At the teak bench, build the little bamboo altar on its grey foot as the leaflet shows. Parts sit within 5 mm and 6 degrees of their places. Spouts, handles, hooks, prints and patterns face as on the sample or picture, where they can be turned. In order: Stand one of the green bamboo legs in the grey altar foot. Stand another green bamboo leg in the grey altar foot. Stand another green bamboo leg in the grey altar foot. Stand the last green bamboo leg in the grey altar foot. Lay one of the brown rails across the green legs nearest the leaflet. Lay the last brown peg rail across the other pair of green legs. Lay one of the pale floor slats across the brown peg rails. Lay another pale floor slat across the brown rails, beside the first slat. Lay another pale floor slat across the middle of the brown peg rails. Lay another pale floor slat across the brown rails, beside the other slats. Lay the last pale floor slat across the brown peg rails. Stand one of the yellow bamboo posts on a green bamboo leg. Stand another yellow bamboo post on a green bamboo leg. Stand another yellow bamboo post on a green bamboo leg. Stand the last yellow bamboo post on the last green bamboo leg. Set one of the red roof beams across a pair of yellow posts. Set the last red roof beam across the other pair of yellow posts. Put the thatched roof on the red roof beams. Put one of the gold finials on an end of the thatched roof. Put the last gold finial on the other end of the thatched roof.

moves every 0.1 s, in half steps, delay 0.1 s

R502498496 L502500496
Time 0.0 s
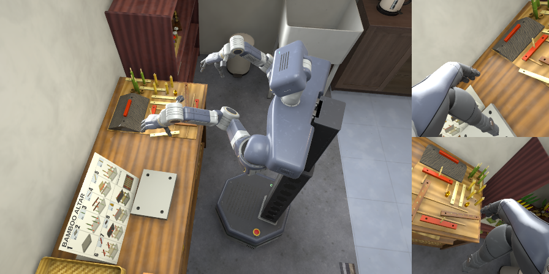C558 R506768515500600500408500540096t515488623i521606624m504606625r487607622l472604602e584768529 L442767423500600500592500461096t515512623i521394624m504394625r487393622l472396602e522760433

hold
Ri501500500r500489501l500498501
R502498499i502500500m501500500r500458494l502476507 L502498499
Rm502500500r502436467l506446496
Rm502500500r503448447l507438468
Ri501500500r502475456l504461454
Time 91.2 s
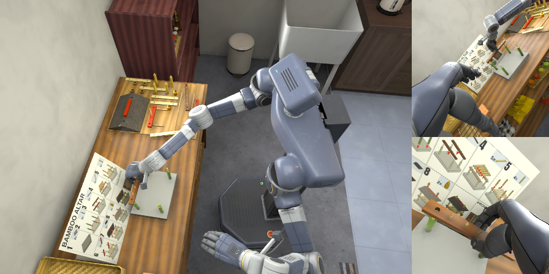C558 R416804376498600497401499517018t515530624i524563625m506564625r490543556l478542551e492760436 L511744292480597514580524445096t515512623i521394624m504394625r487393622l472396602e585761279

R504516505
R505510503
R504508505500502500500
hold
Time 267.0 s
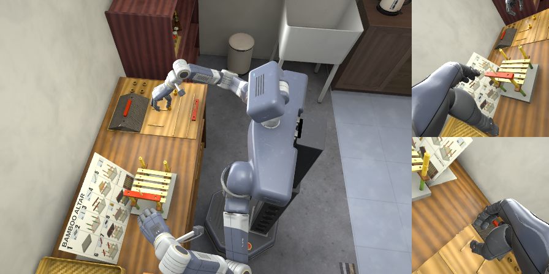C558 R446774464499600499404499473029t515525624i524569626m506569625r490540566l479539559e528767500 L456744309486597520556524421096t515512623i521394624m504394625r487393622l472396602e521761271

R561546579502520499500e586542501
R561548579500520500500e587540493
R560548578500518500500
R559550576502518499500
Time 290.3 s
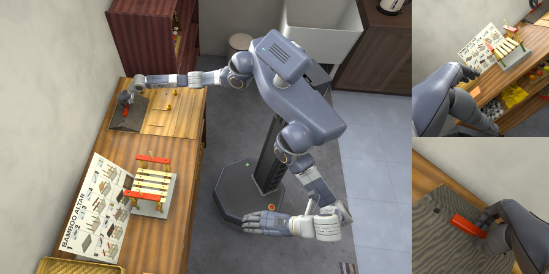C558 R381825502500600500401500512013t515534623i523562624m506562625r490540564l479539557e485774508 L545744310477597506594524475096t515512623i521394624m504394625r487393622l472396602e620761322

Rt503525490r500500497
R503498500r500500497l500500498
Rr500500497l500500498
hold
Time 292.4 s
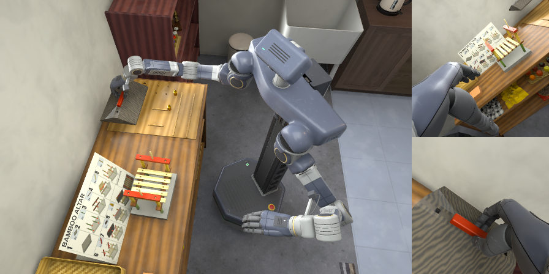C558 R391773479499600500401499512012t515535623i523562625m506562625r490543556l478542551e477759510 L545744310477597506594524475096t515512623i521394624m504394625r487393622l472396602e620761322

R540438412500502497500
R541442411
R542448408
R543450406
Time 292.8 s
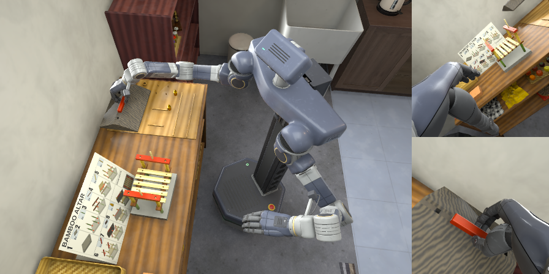C558 R398759459500600500401500513012t515535623i523562625m506562625r490543556l478542551e471752502 L545744310477597506594524475096t515512623i521394624m504394625r487393622l472396602e620761322

R545454405e478466442
R545458405e481464439
R545462405e485464434
R545464402e488462425
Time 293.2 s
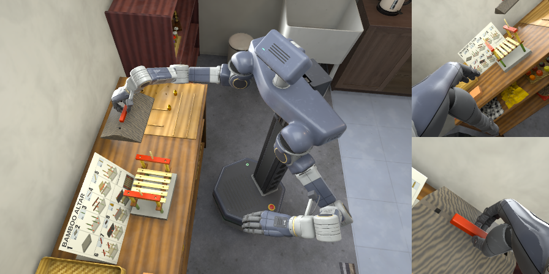C558 R407750438500600500401500513012t515535623i523562625m506562625r490543556l478542551e465745489 L545744310477597506594524475096t515512623i521394624m504394625r487393622l472396602e620761322

R545468402
R545472402
R546476401500502500500
R546478401
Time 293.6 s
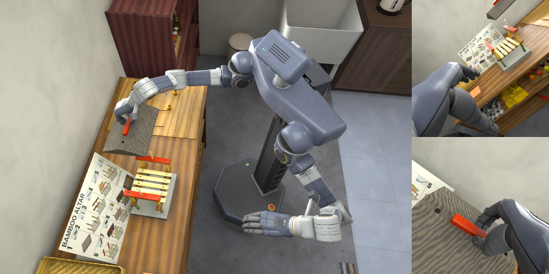C558 R415743416501600500401501513012t515535623i523562625m506562625r490543556l478542551e463737472 L545744310477597506594524475096t515512623i521394624m504394625r487393622l472396602e620761322

R546484401e517470416
R546490401e524470418
R546500401e530476418
R545510405
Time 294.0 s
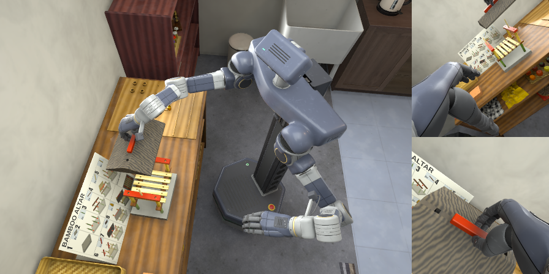C558 R424740393501600500401501514012t515535623i523562625m506562625r490543556l478542551e466731453 L545744310477597506594524475096t515512623i521394624m504394625r487393622l472396602e620761322

R536526423
R528536447
R513532475t501524490i499487495m500487494
R505518496
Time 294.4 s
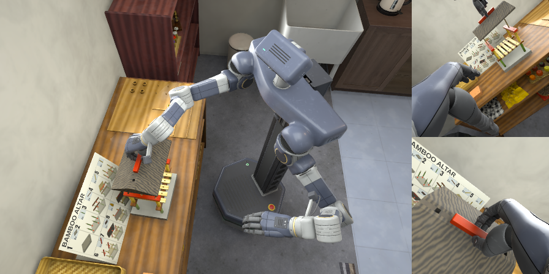C558 R432746374501600500401501514012t515535623i523562625m506562625r490543556l478542551e472731440 L545744310477597506594524475096t515512623i521394624m504394625r487393622l472396602e620761322

R503506503
hold
hold
hold
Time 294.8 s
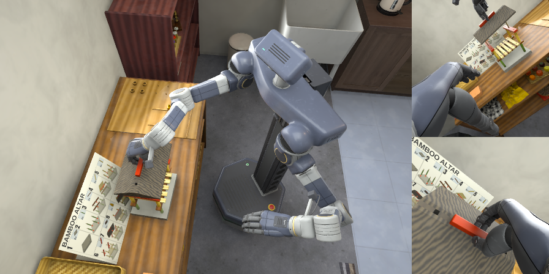C558 R432749373501600500401501514012t515534623i523561625m506562625r490543556l478542551e472732439 L545744310477597506594524475096t515512623i521394624m504394625r487393622l472396602e620761322

R501500504498502501500
R500504506497504503500
R501508507497504503500
R502510506497504503500
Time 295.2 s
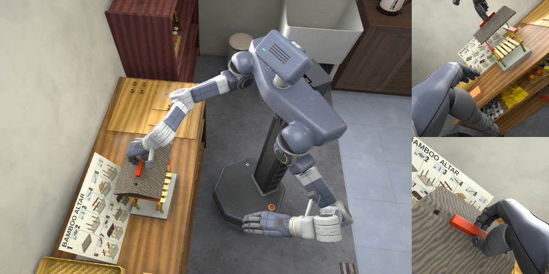C558 R432749373500600499401500515012t515534623i523561625m506562625r490543556l478542551e472733439 L545744310477597506594524475096t515512623i521394624m504394625r487393622l472396602e620761322

R503512503498504501500
R503514503
R503514503
R500512503
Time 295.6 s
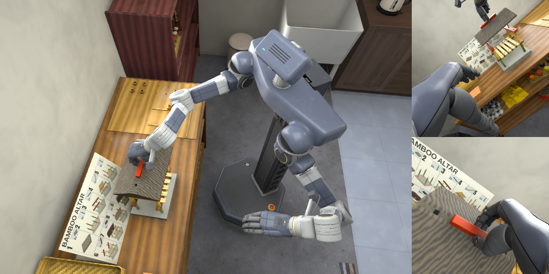C558 R432752373499600498402499518012t514534623i523561625m506562625r490543556l478542551e472736440 L545744310477597506594524475096t515512623i521394624m504394625r487393622l472396602e620761322

R500508503t503525490
R501504504
hold
R501498504
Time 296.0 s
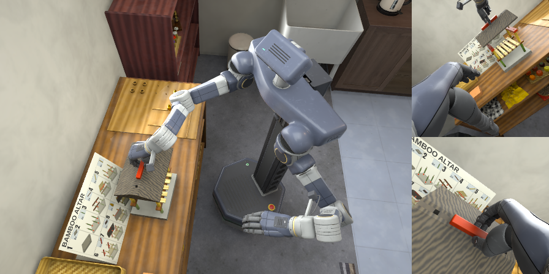C558 R432755373499600498402499518012t515534623i523561625m506562625r490543556l478542551e472737440 L545744310477597506594524475096t515512623i521394624m504394625r487393622l472396602e620761322

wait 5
R501496504
hold
hold
R501498504
hold
R501502504
R503508503
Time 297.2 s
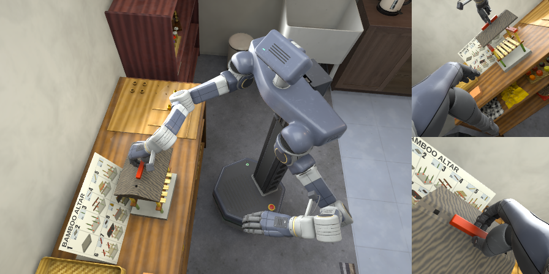C558 R432755374499600498402499518012t515534623i523561625m506562625r490543556l478542551e472737440 L545744310477597506594524475096t515512623i521394624m504394625r487393622l472396602e620761322

R503516503
R501524504
R501530504499498498500
R501532504
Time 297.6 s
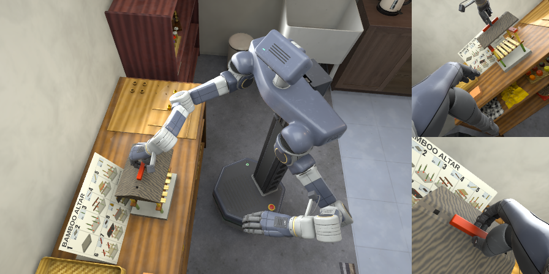C558 R432759374499600498402499518012t515534623i523561625m506562625r490543556l478542551e472740441 L545744310477597506594524475096t515512623i521394624m504394625r487393622l472396602e620761322

R503530503e498514507
R503528503
R503520503
R501516504
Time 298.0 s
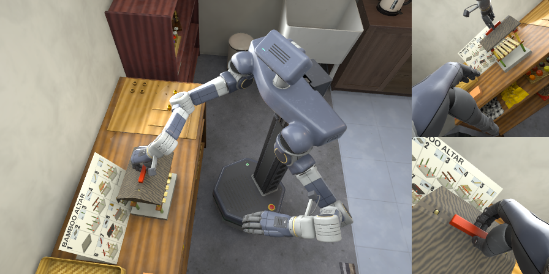C558 R432766374499600498401500517012t515534623i523561625m506562625r490543556l478542551e471744443 L545744310477597506594524475096t515512623i521394624m504394625r487393622l472396602e620761322

R501510504t504525489i499488496m499486493
R500504503
hold
hold
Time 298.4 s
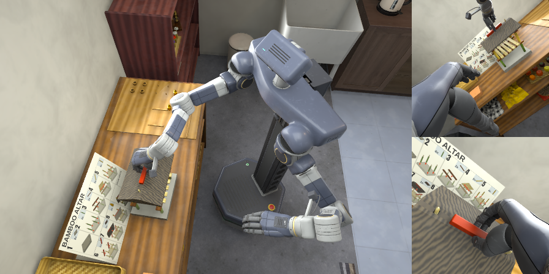C558 R432769374499600497401500517012t515534624i524561625m506561624r490543556l478542551e471746443 L545744310477597506594524475096t515512623i521394624m504394625r487393622l472396602e620761322

R503500503t502520492i498492497m500489495
Rt501507498i499497499m500496499
Rt500499500i500501500m500501500
Rt500498500i501502500m499502500
Rt500497500i500503500m500503500
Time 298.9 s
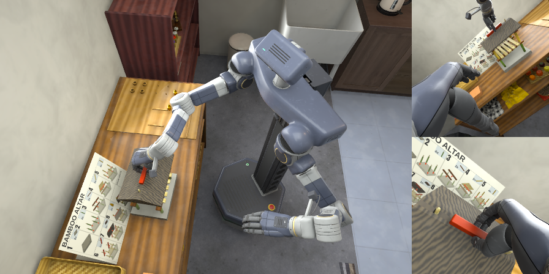C558 R432769374499600498401500517015t515533624i524563625m506563625r490543556l478542551e471746443 L545744310477597506594524475096t515512623i521394624m504394625r487393622l472396602e620761322

hold
hold
R501490504t500497500r500498504l500499503
R501478504r500499504
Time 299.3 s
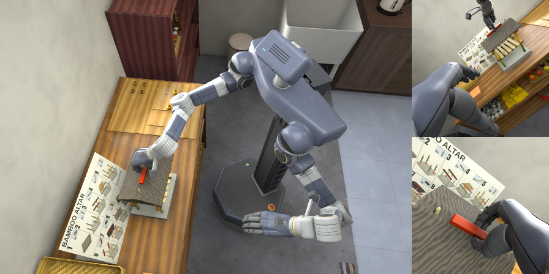C558 R432769374499600498401500517020t515530624i524565625m506565625r490543556l478542551e471746443 L545744310477597506594524475096t515512623i521394624m504394625r487393622l472396602e620761322

R500458506i500501500m500501500r500498507l501498506
R502442514500502500500t500497500i500502500m500502500l500499504
R502446548497508500500t500498501r500500503l500500503
R503464585496510501500r500500502l500500502e473504558
